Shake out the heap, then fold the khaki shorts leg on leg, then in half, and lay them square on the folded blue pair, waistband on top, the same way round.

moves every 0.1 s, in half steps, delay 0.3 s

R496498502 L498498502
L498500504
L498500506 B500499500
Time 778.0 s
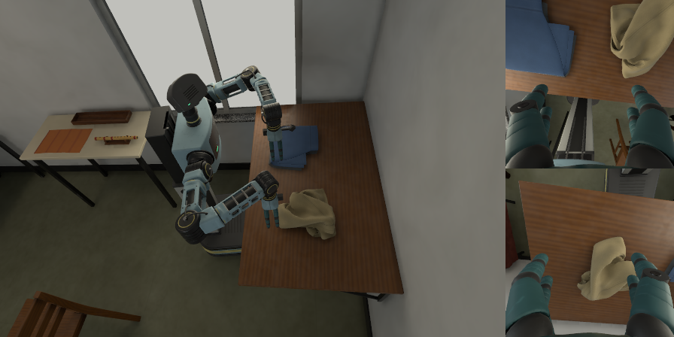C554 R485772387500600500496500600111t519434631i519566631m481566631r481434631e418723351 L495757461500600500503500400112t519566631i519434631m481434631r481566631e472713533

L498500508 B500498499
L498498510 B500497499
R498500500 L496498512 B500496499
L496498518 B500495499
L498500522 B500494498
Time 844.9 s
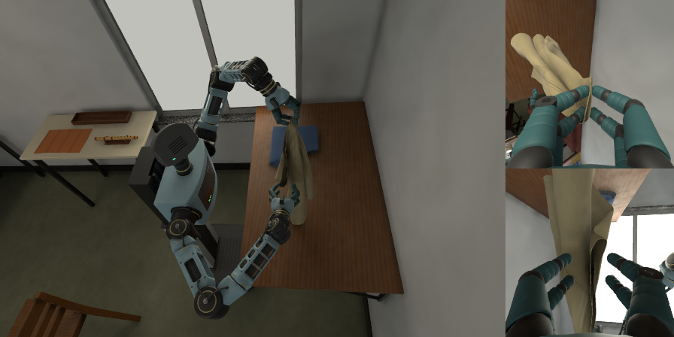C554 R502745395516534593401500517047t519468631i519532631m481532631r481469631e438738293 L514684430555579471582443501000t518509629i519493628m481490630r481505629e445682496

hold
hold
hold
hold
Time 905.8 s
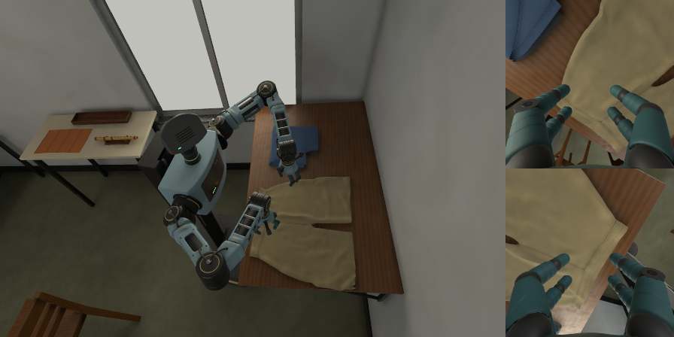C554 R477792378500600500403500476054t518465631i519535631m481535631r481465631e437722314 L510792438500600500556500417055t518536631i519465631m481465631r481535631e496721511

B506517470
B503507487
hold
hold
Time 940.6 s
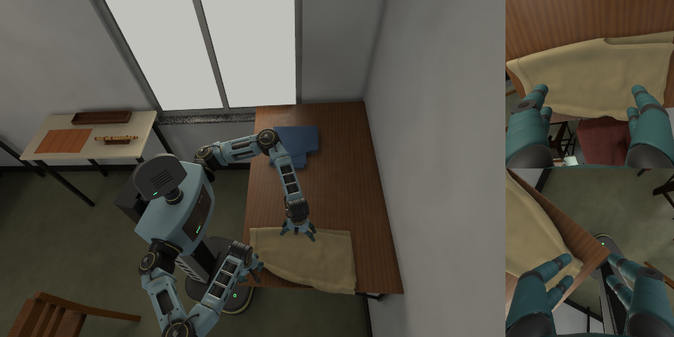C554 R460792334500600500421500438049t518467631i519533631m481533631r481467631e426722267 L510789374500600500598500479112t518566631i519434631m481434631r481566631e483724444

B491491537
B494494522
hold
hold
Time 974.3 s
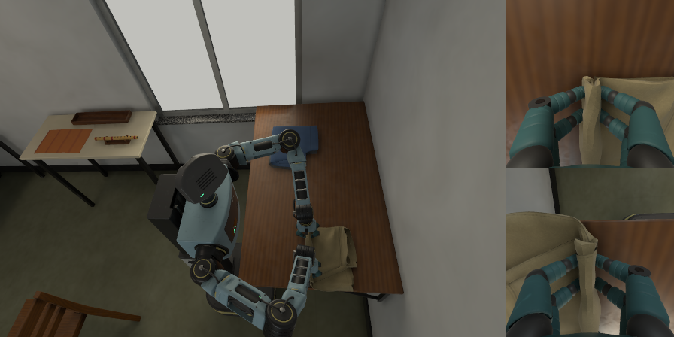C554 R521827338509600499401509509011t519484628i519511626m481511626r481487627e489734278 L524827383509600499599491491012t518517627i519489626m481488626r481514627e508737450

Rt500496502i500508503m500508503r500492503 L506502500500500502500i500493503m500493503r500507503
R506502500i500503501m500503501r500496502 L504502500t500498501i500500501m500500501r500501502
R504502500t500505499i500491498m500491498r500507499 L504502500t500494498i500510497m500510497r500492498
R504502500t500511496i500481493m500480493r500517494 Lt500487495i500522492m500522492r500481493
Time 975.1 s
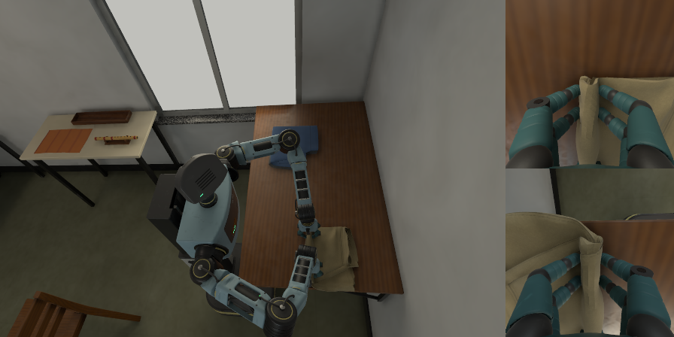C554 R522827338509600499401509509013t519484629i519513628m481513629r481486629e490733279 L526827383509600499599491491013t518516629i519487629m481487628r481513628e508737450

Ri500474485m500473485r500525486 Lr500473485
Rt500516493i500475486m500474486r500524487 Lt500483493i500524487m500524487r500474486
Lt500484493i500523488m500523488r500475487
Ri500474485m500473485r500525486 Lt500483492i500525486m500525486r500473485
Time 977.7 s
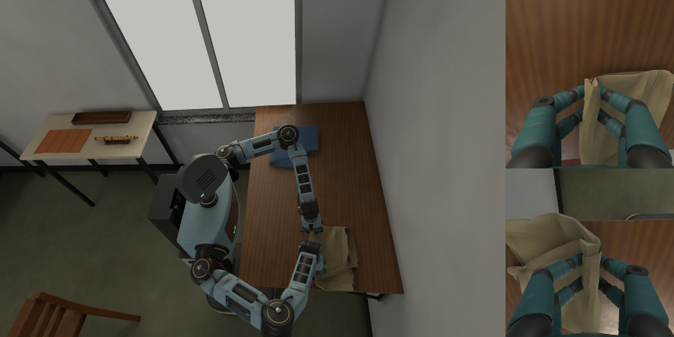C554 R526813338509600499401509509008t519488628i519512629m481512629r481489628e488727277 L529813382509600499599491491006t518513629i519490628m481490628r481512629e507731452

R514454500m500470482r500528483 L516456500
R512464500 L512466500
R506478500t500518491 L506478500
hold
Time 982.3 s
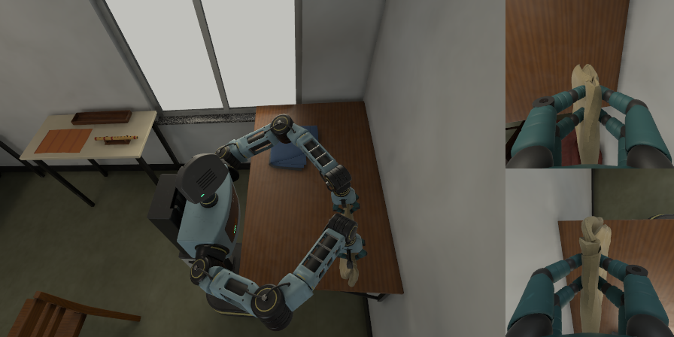C554 R556760335526597498404526508007t519487628i519511629m481512629r481489629e486709283 L560760379526597498596474492006t518513629i519491628m481490628r481512629e504711445

hold
hold
hold
hold
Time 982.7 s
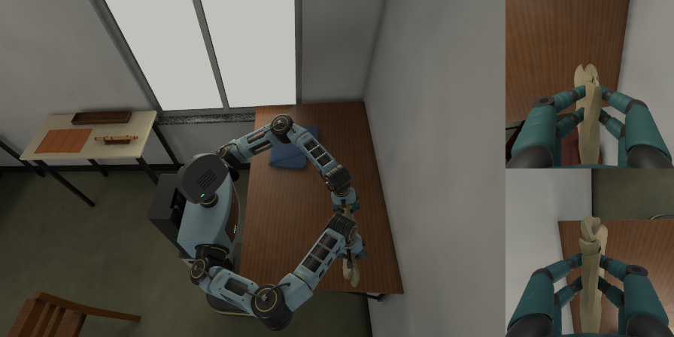C554 R556760335526597498404526508007t519487628i519511629m481512629r481489629e486709283 L560760379526597498596474492006t518513629i519491628m481490628r481512629e504711445

hold
hold
B499504500
B498511500
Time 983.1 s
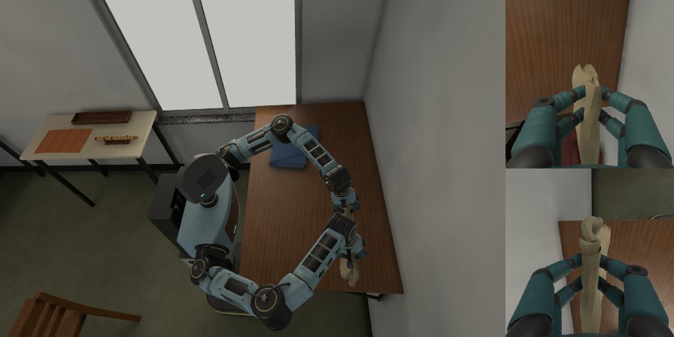C554 R556760335526597498404526508007t519487628i519511629m481512629r481489629e486709283 L560760379526597498596474492006t518513629i519491628m481490628r481512629e504711445

B497518500
B496524500
B495531500
B493537500
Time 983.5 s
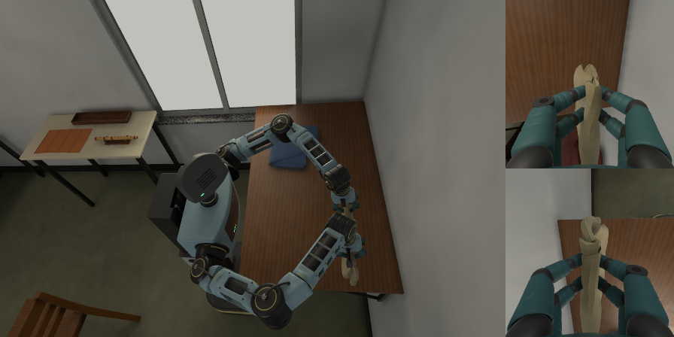C554 R556760338526597498404526509007t519487628i519511629m481512629r481489629e485709288 L560760383526597498596474492006t518513629i519491628m481490628r481512629e504711449

B492543500
B492548500
B491553500
B490557500
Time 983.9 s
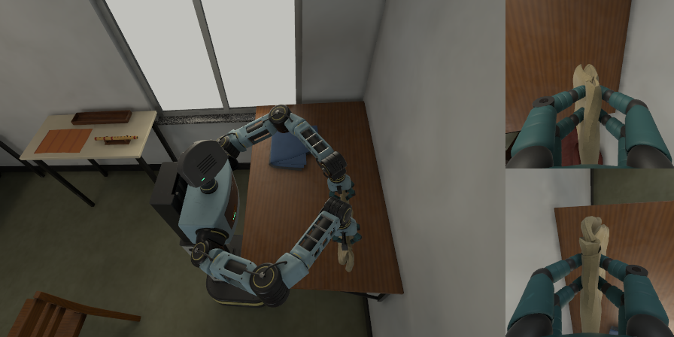C554 R554760354526597498404526508007t519487628i519511629m481512629r481489629e484709303 L558760399526597498596474492006t518513629i519491628m481490628r481512629e502711465

B489561500
B489564500
B488567500
B488570499
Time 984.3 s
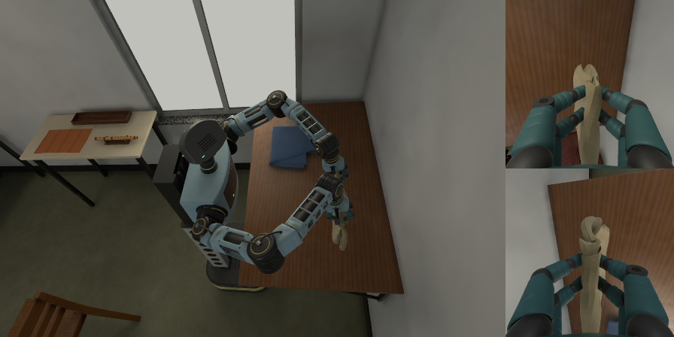C554 R552760379526597498404526509007t519487628i519511629m481512629r481489629e482709327 L556760423526597498596474492006t518513629i519491628m481490628r481512629e500711489

B488571499
B488572500
B487572500
B487571500
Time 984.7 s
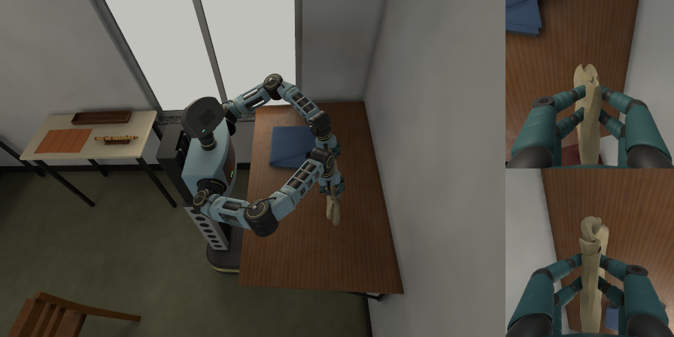C554 R549760408526597498404526509007t519487628i519511629m481512629r481489629e479709357 L553760453526597498596474491006t518513629i519491628m481490628r481512629e498711519

B488570500
B488568500
B488566500
B489563500
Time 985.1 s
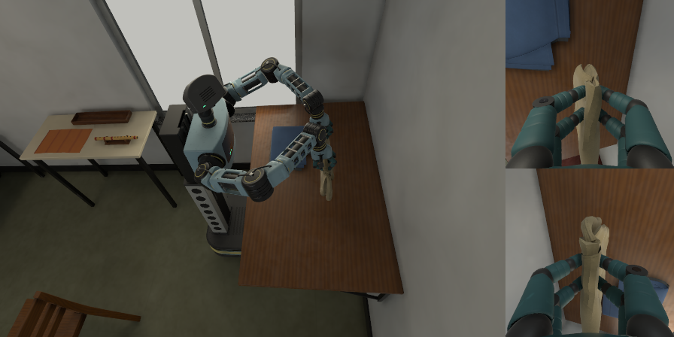C554 R547760439526597498404526509007t519487628i519511629m481512629r481489629e476709388 L550760484526597498596474492006t518513629i519491628m481490628r481512629e495711549

B490559500
B490555500
B491550500
B492545500
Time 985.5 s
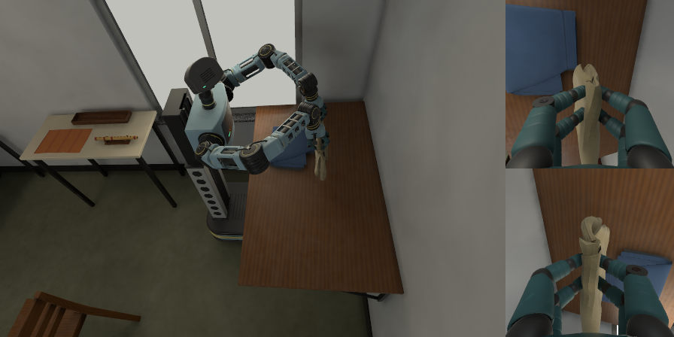C554 R544760467526597498404526509007t519487628i519511629m481512629r481489629e474709415 L548760512526597497596474492006t518513629i519491628m481490628r481512629e492711577

B493539500
B494534500
B496527500
B497521499
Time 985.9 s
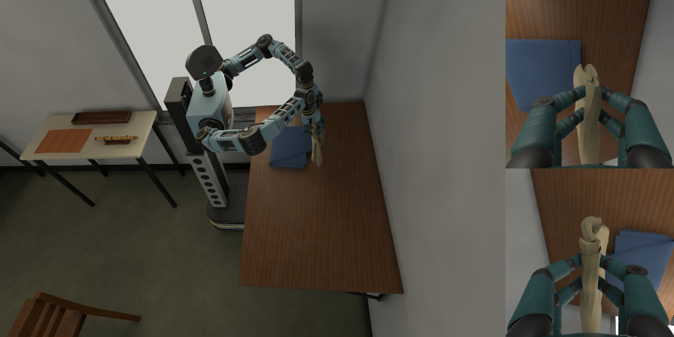C554 R542760487526597498404526509007t519487628i519511629m481512629r481489629e472709435 L546760532526597497596474492006t518513629i519491628m481490628r481512629e491711597

B498514499
B498507500
hold
hold
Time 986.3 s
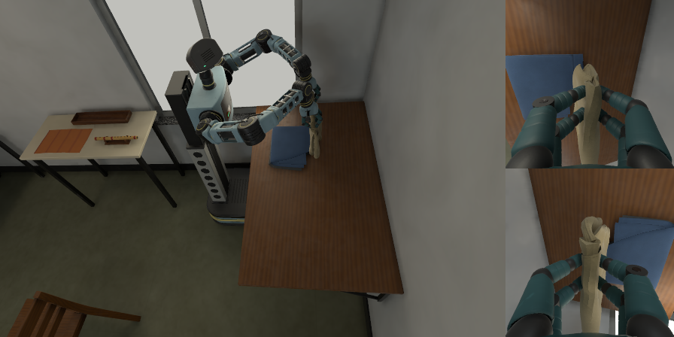C554 R542760496526597497404526509007t519487628i519511629m481512629r481489629e471709445 L546760541526597497596474491006t518513629i519491628m481490628r481512629e490711606

hold
hold
hold
hold
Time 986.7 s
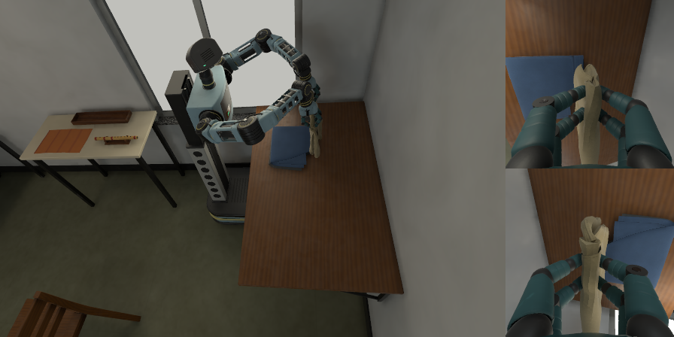C554 R541760496526597498404526509007t519487628i519511629m481512629r481489629e471709445 L545760541526597498596474491006t518513629i519491628m481490628r481512629e490711607

hold
hold
hold
hold
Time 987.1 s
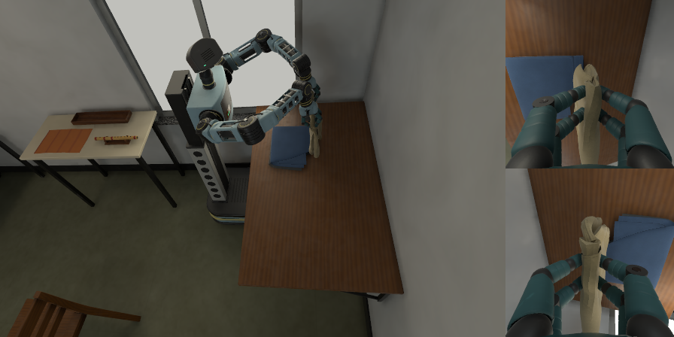C554 R541760496526597498404526509007t519487628i519511629m481512629r481489629e471709445 L545760541526597498596474491006t518513629i519491628m481490628r481512629e490711607

hold
hold
hold
hold
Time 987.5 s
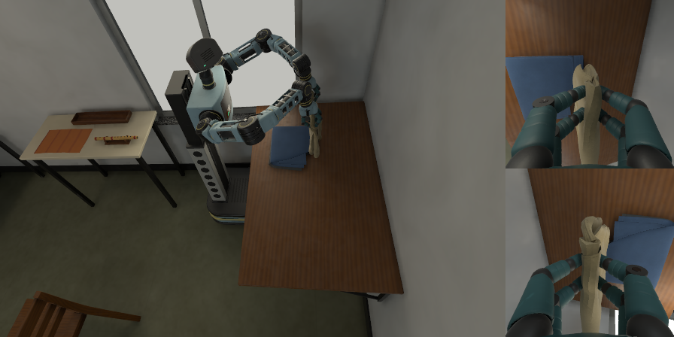C554 R541760496526597498404526509007t519487628i519511629m481512629r481489629e471709445 L545760541526597498596474491006t518513629i519491628m481490628r481512629e490711607

hold
hold
hold
hold
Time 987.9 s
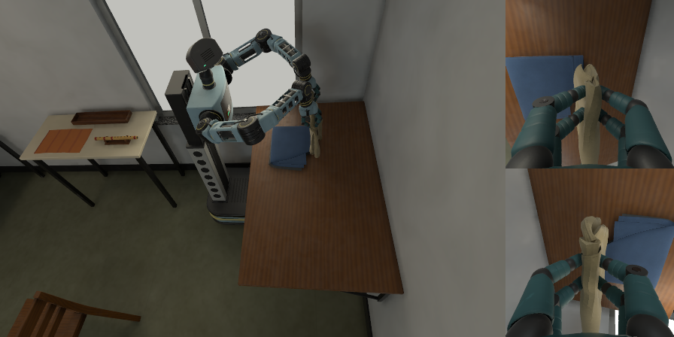C554 R541760496526597498404526509007t519487628i519511629m481512629r481489629e471709445 L545760541526597498596474491006t518513629i519491628m481490628r481512629e490711607

hold
hold
hold
hold
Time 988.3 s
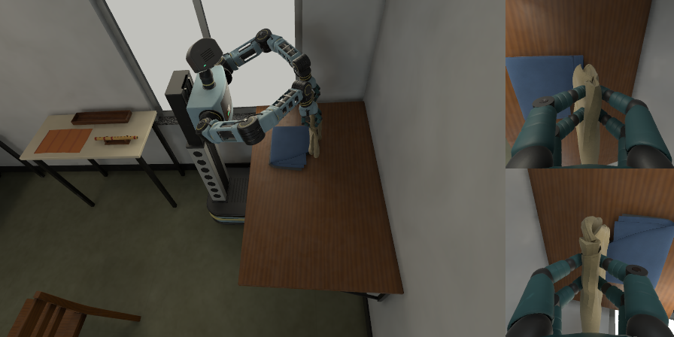C554 R541760496526597498404526509007t519487628i519511629m481512629r481489629e471709445 L545760541526597498596474491006t518513629i519491628m481490628r481512629e490711607

hold
hold
hold
hold
hold
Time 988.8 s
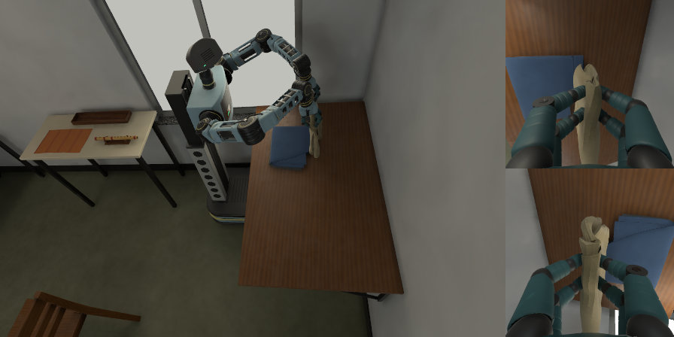C554 R541760496526597498404526509007t519487628i519511629m481512629r481489629e471709445 L545760541526597498596474491006t518513629i519491628m481490628r481512629e490711607

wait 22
R494502502 L494502502
R492508504 L492508504
R488516506 L488516506
R484522508 L486522508
R480528508 L480530510
R474534510500502500500 L478534512500502500500
R472540510 L474538510
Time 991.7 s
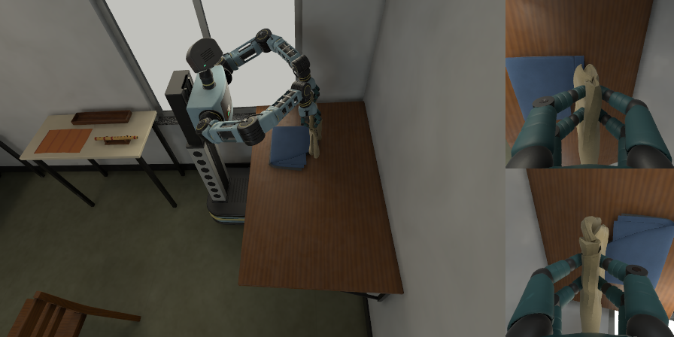C554 R540763497526597498404526509007t519487628i519511629m481512629r481489629e471710444 L544763541526597498596474491006t518513629i519491628m481490628r481512629e490712608

R470542508 L474540510
R472542506 L472542508500502498500
R470542504500500498500 L472542506
R470542504 L470542504500500498500
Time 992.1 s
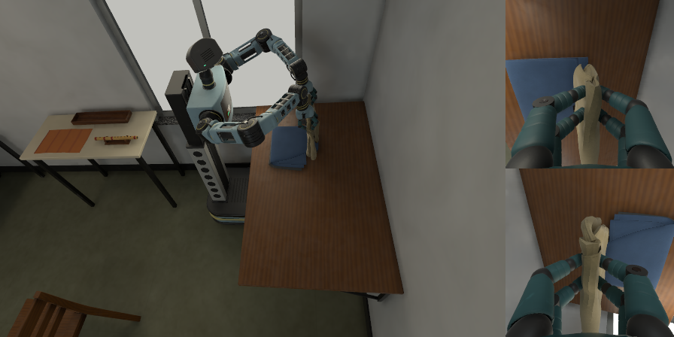C554 R536769498526596497404526510007t519487628i519511629m481512629r481489629e471711443 L541769543526597497596474491006t518513629i519491628m481490628r481512629e490714611

R468542504 L468542504500500498500
R468540504500500498500 L468540504500500496500
R468540504500500496500 L466540504
R466538502 L466538504500500496500
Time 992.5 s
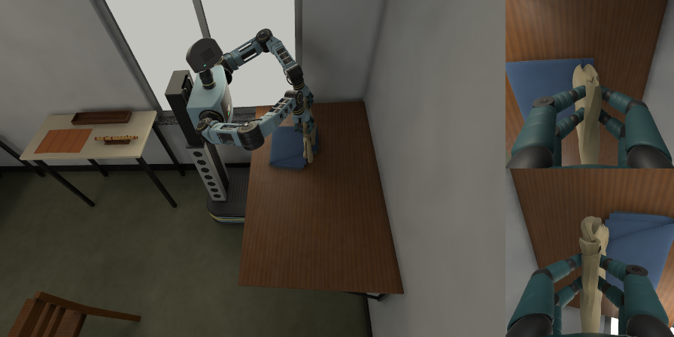C554 R532776499527596497404527510007t519487628i519511629m481512629r481489629e470713441 L537776543527596497596473491006t518513629i519491628m481490628r481512629e489716614

R466536504500500496500 L466538504500500496500
R466532504500500496500 L466534504498500496500
R470528502 L470528504
R476522502498500496500 L476520504
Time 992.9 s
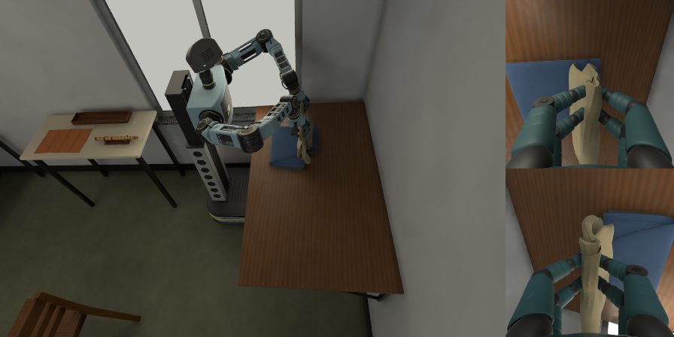C554 R527782500529596498405529510007t519487628i519511629m481512629r481489629e469715439 L532782544529596497595471491006t518513629i519491628m481490628r481512629e489718616

R482516502 L482514504500500498500
R488510502 L488508502
hold
hold
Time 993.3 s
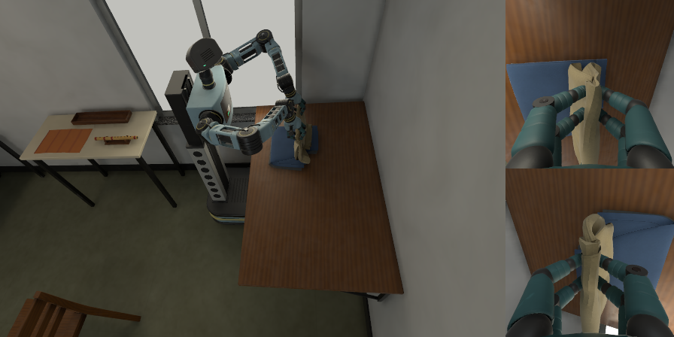C554 R523786500531595497405531509007t519487628i519511629m481512629r481489629e469716437 L528786544530595497595469491006t518513629i519491628m481490628r481512629e489719618

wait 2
R500492500500500498500 L500492502500500498500
R502484500500500496500e496488502 L502484502500500496500
R506472500500500494500 L506474500500500492500
R510464500500500490500 L510464500498500490500
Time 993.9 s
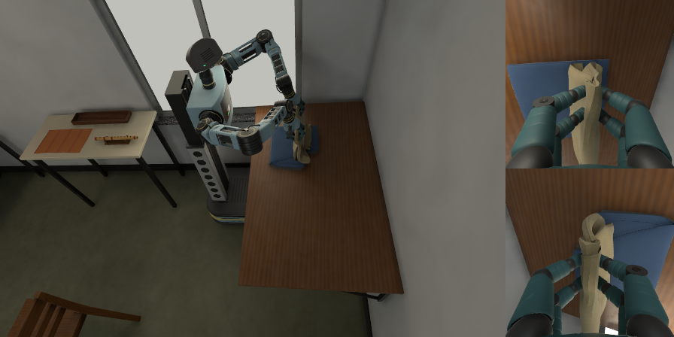C554 R523787500531595497405531509007t519487628i519511629m481512629r481489629e469716437 L527787544531595497595469491006t518513629i519491628m481490628r481512629e489719618

R516456500498500488500 L516456500498500488500e492476500
R522450498498500486500 L522452500498500486500e492476500
R526450498498500484500t500519491 L526452500498500484500
R528454498498500482500 L528456500498500482500
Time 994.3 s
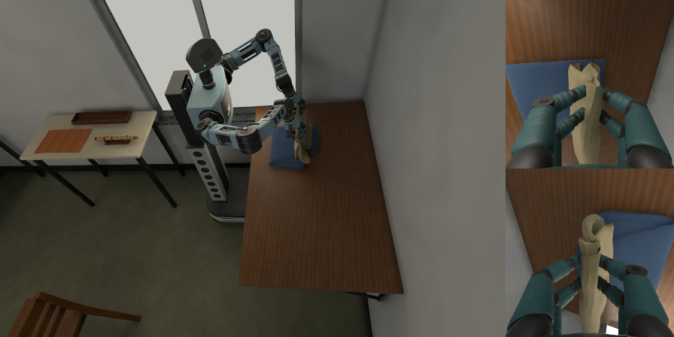C554 R524783500534594497406534509007t519487628i519511629m481511629r481489629e468713437 L529783544534594497593466491006t518513629i519491628m481490628r481512629e488717618

R530460498498500478500r500529482 L530458498498500478500t500480490
R532464498498500476500 L532462498498500476500
R534468498496500474500 L534468496498500474500
R536470496496500474500 L536472496498500474500
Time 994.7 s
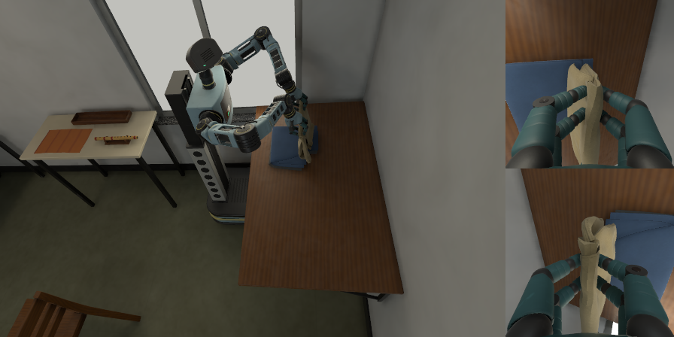C554 R529776500542591496410542509007t519487629i519511629m481511629r481489629e467711438 L533776544542591496590458491006t518513629i519491628m481491628r481513630e487714619

R534476496498500476500 L534476498498500476500
R532482496498500480500 L532482498498500480500
R524488498498500484500 L524488498498500484500
R518492498498500488500 L518492498498500488500
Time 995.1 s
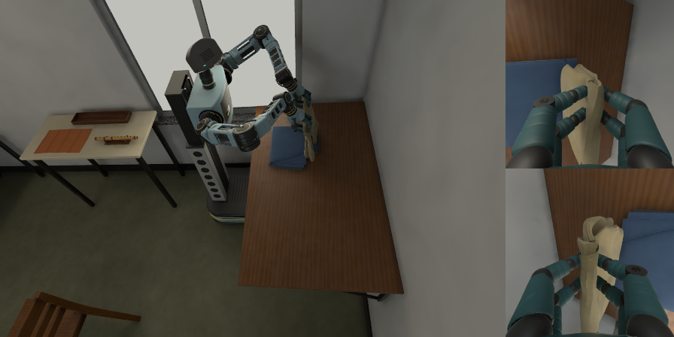C554 R534771499552585495415552508007t519487629i519511629m481511629r481488629e466710438 L539771544552585495585448492006t518513629i519492628m481491628r481513630e487712618

R510494498 L510494500
R504496500500500494500
hold
L498498502500500498500
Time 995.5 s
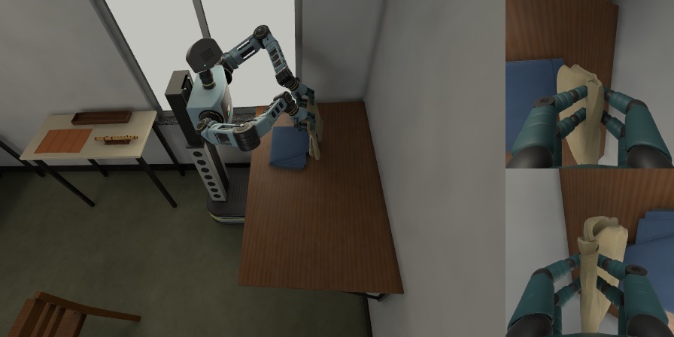C554 R539769499559580494420560508007t519487629i519510629m481511629r481488630e467710438 L544769543560580494580440492005t518513630i519492628m481491628r481513630e487712618

hold
hold
hold
hold
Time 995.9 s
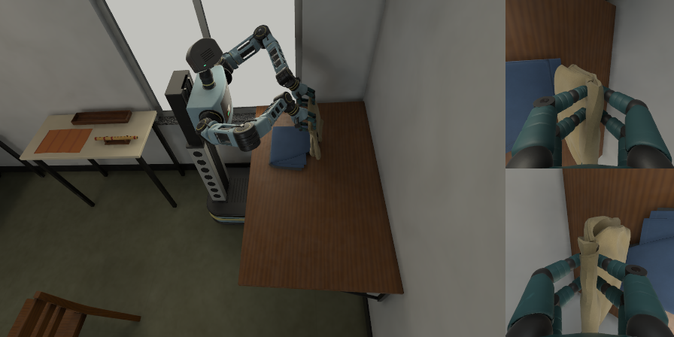C554 R540769499561579494422561508007t519487629i519510629m481511629r481488630e467710438 L544769543561579494579439492005t518513630i519492628m481491628r481513630e487712618

hold
hold
hold
R498502500 L498502500
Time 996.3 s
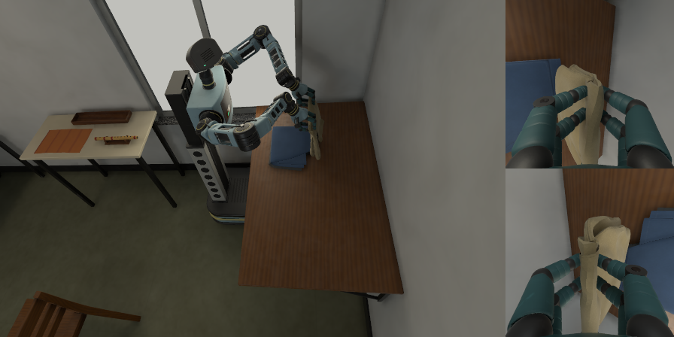C554 R540769499561579494422562508007t519487629i519510629m481511629r481488630e467710438 L544769543561579494579439492005t518513630i519492628m481491628r481513630e487712618

R498510500 L498508500
R496518500 L498518502
R496526500 L496526502
R494532502 L494532504
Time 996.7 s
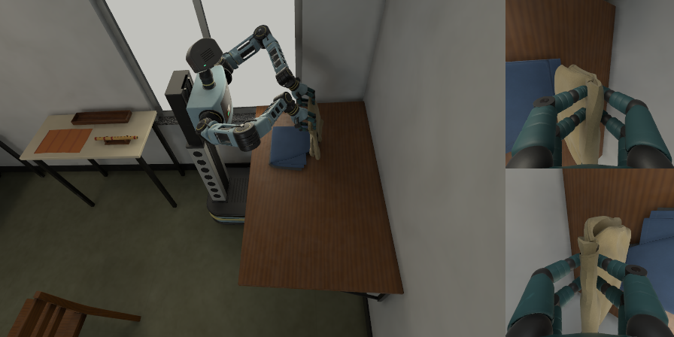C554 R540769499561579494422562508007t519487629i519510629m481511629r481488630e467710438 L544769543561579494579439492005t518513630i519492628m481491628r481513630e487713618

R494536502e510508508 L492536504
R490536504 L490538504
R484536504 L486536504
R476532504 L476532504
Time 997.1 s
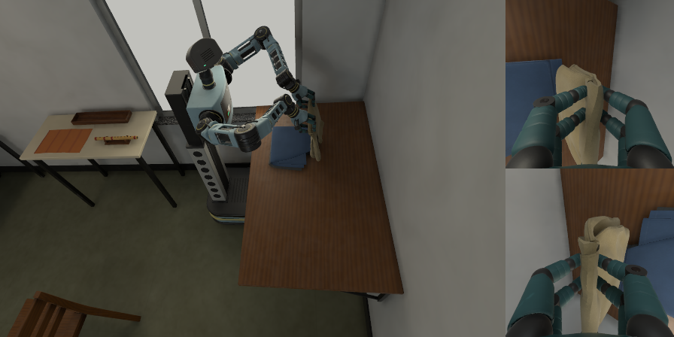C554 R540774499561579494422561508007t519487629i519510629m481511629r481488630e468712438 L544773543561579494579439492005t518513630i519492628m481491628r481513630e488715618

R468530502 L468530504
R462528502 L462528504e500504504
R460528504 L460526504e500502504
R460526504 L460526506
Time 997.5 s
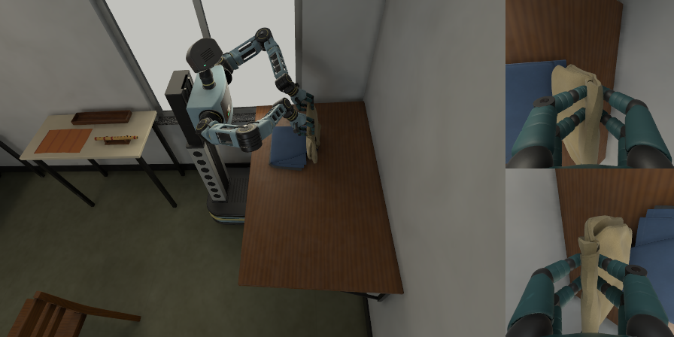C554 R538779499561579494422562508007t519487629i519510629m481511629r481488630e469713439 L543779544561579494579439492005t518513630i519492628m481491628r481513630e488716618

R460524504 L460524506
R458524504 L460524506
R460522504 L460522504
R462520504 L462520504
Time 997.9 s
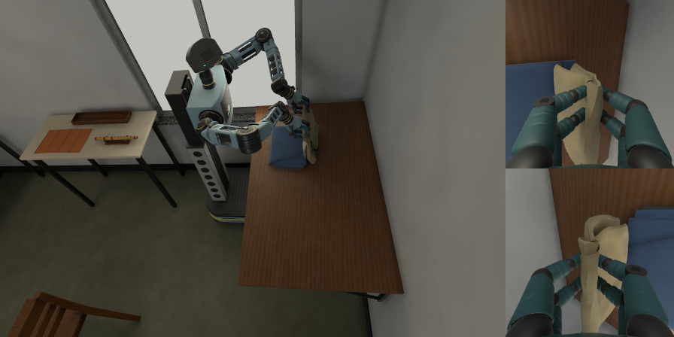C554 R532784500562579494422562508007t519487629i519510629m481511629r481488630e468715437 L536784544561579494578438493005t518513630i519492628m481491628r481513630e488717619

R468516504 L466516504
R472512504 L472512504
R480508502 L480508504
R486504502 L486504502
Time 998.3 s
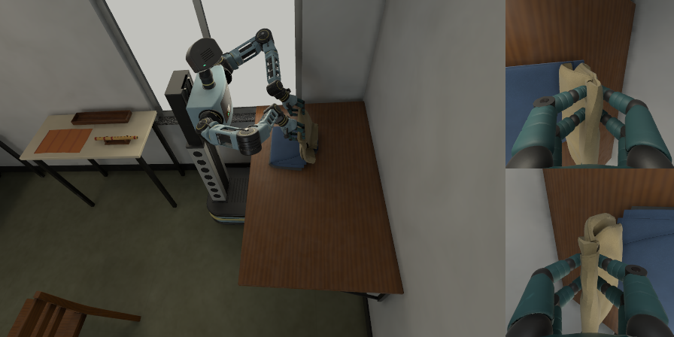C554 R526788500561579494422562508007t519487629i519510629m481511629r481488630e468716437 L530788545561579494578438492005t518513630i519492628m481491628r481513630e488719620

hold
hold
hold
R492502500 L494502502
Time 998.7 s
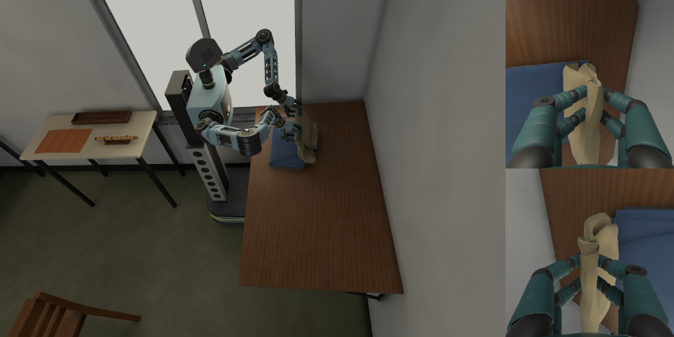C554 R523789501561579494422562508007t519487629i519510629m481511629r481488630e468717436 L527789545561579494579439492005t518513630i519492628m481491628r481513630e488719620

R488506500 L488506502
R480510502 L482510502
R476514502e502502502 L476514504
R468520504e506504506 L468520504e502504496
R464526504e506506506 L464526504
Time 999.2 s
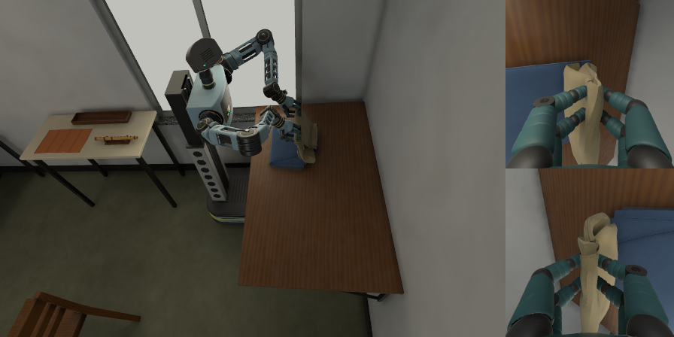C554 R522790501561579494422562508007t519487629i519510629m481511629r481488630e468717436 L526790545561579494579439492005t518513630i519492628m481491628r481513630e489720620

R460530504 L460530504
R460532504 L460532504
R460534504 L460534506
R462536504 L462536506
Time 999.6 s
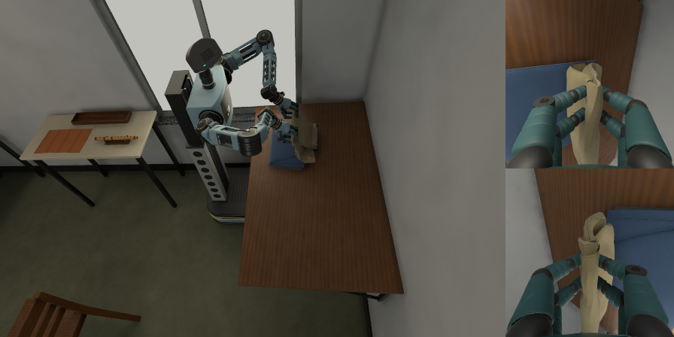C554 R517793501561579494422562508007t519487629i519510629m481511629r481488630e469718437 L522793546561579494579439492005t518513630i519492628m481491628r481513630e489721619

R462536504 L462536504
R464536504 L464538504
R464538504 L466538504
R466540504 L466540504e508522482
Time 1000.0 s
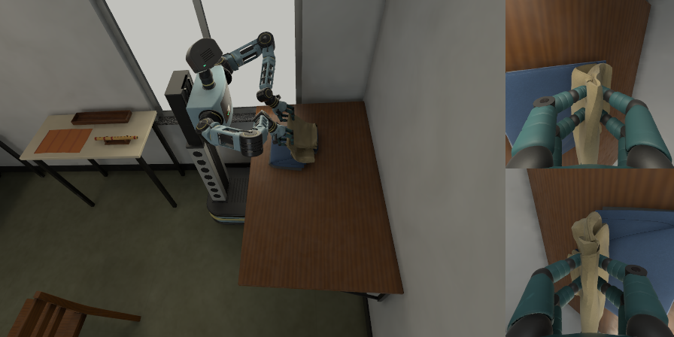C554 R511799502561579494422562508007t519487629i519510629m481511629r481488630e471721438 L516799546561579494579439492005t518513630i519492628m481491628r481513630e490724618

R468540504e516522518 L466540504
R468540504 L468540504
R468540502 L468540504
R470542504 L470542504
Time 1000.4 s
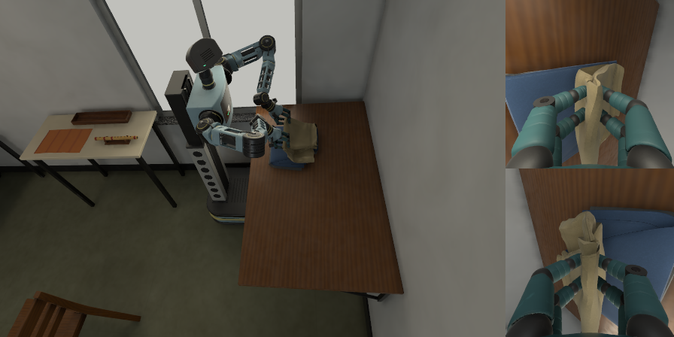C554 R506805502561579494422562508007t519487629i519510629m481511629r481488630e473725439 L510805547561579494579439492005t518513630i519492628m481491628r481513630e492728616

R474538502 L472538504
R478534502 L476534504
R482526502 L482526502
R486520502 L486520502
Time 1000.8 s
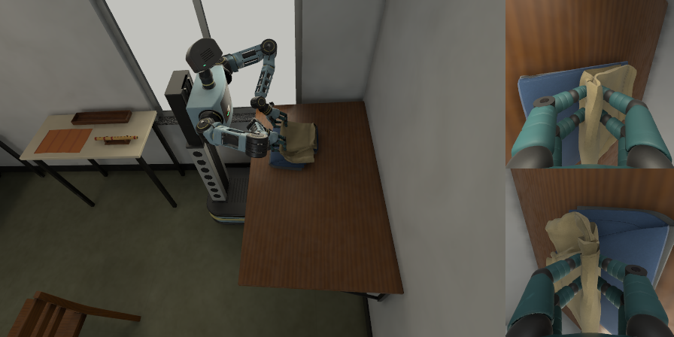C554 R502811503561579494422562508007t519487629i519510629m481511629r481488630e475728441 L506811547561579494579439493006t518513630i519492628m481491628r481513630e493731614

L492512502
R494506500
hold
hold
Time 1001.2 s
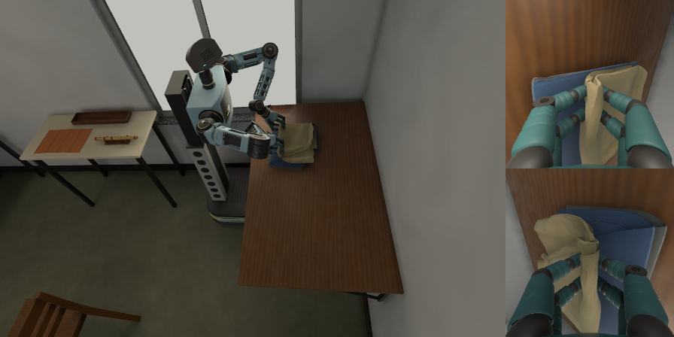C554 R499816503561579494422562508007t519487629i519510629m481511629r481488630e476733443 L503816548561579494579439492006t518513630i519492628m481491628r481513630e493735612

hold
hold
L498500500500500498500
hold
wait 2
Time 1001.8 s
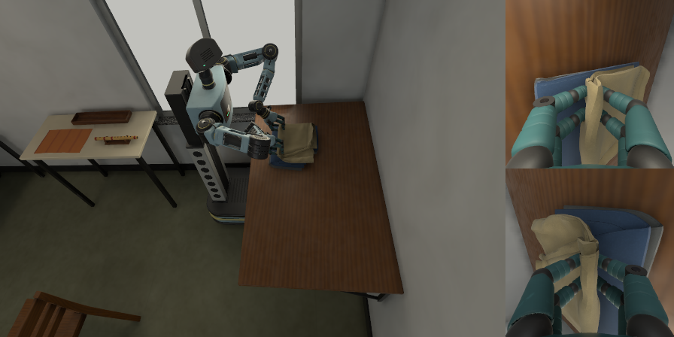C554 R498817503561579494422562508007t519487629i519510629m481511629r481488630e476733443 L503817548561579494579439493006t518514630i519492628m481491628r481513630e494735612

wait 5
R494502502 L494502502
R490504502 L490504502
R484506502 L484506504
R480506502 L480508504
R480506502 L482506502
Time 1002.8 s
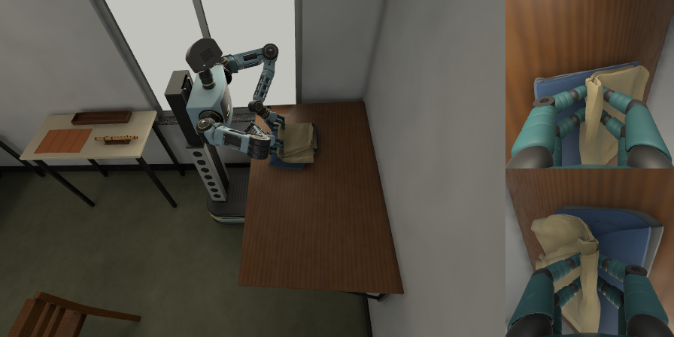C554 R498817503561579494422562508007t519487629i519510629m481511629r481488630e477733443 L503817548562579494578438492006t518514630i519492628m481491628r481513630e494736612

R484504502 L484506502
hold
hold
hold
